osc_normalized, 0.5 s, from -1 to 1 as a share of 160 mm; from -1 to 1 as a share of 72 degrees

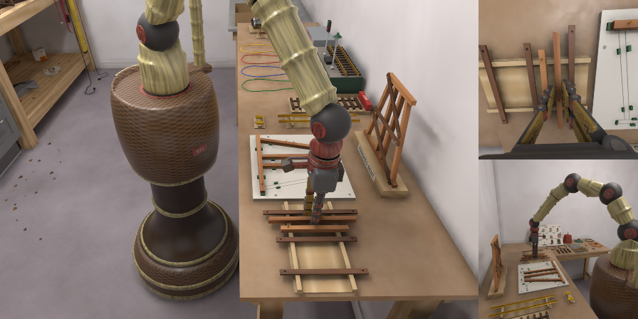R 698 2 40, 1 0 -100, -75 66 0, 17. Camera 1008 -526 690, -58 52 -63, 67 74 -1

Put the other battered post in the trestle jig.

[-0.006, -0.001, 0.002, 0.000, 0.000, 0.000, 1.00]
